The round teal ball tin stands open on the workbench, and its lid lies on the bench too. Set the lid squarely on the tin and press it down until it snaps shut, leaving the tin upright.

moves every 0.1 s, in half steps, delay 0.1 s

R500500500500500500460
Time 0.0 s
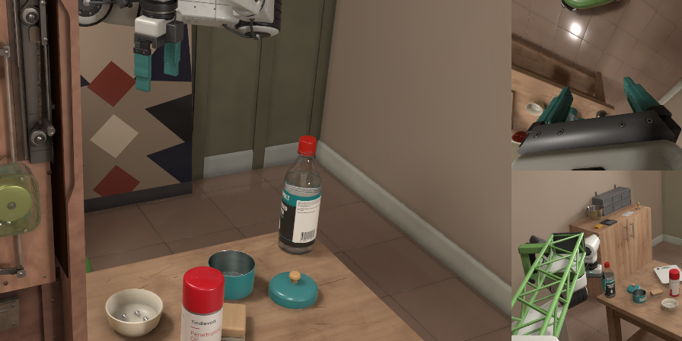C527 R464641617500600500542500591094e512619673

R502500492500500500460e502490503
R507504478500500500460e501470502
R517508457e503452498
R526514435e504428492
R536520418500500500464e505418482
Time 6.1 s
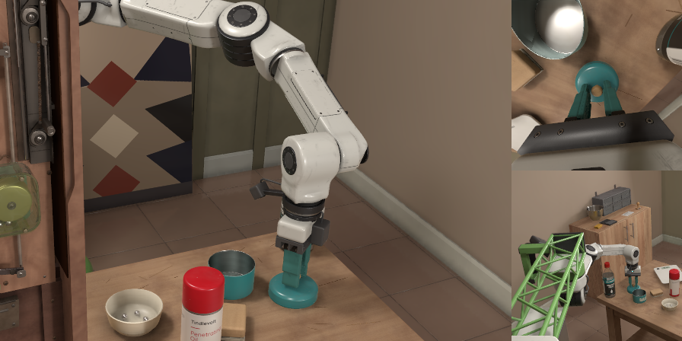C527 R533697537500600500542500591021e505612611

hold
hold
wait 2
R498484501
R498466501
R498440501e502452506
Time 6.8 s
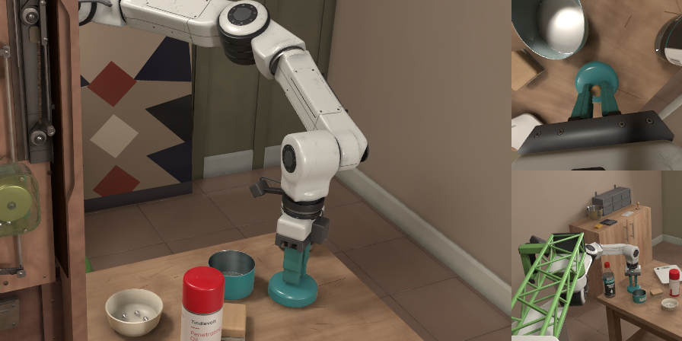C527 R533694538500600500542500591019e506610612

R493420500
R479404502
R462408504
R432430507e499434524
R407464509e498446518
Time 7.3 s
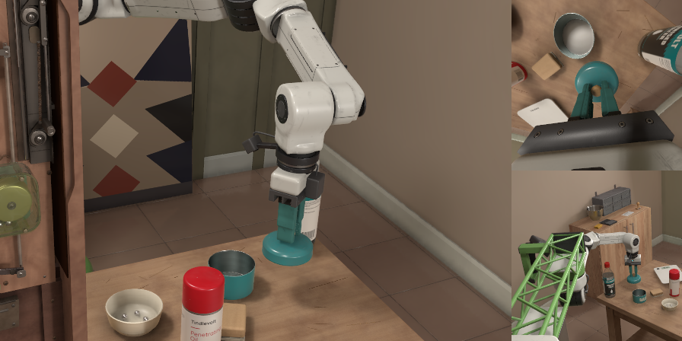C527 R527674538500600500542500591019e507597615

R403492510e496462512
R412508508e497478507
R438518505
R468520502
R487514502
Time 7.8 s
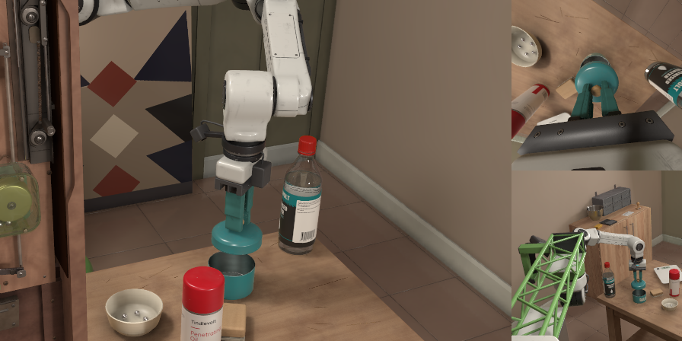C527 R506674540500600500542500591019e506588618

R496506501
hold
hold
R500500500
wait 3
R500512500
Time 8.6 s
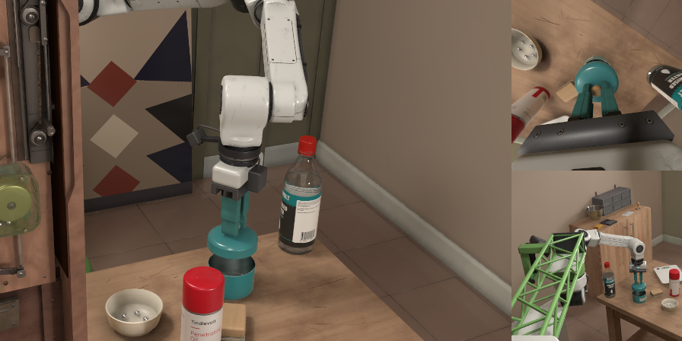C527 R505675540500600500542500591019e506589618

R500526500
R501536502
R500536500
R500534500e500514493
R500526500
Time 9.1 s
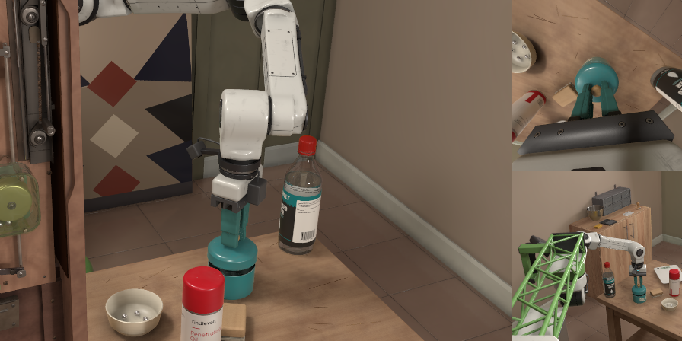C527 R506682540500600500542500591019e507593617

R501520502
R500520500
R500520500
R500520500
R500526500
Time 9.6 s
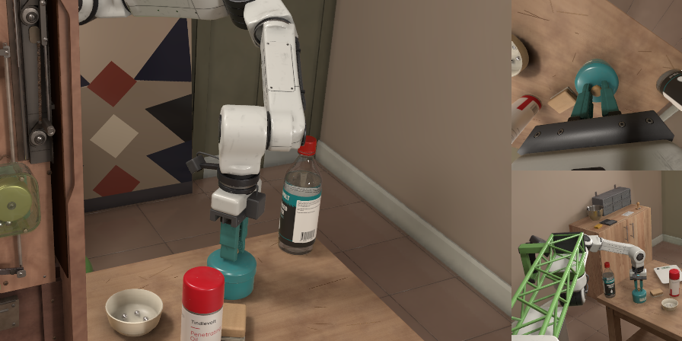C527 R506688540500600500542500591019e507596616

R500532500
R501534502
hold
hold
R498528501
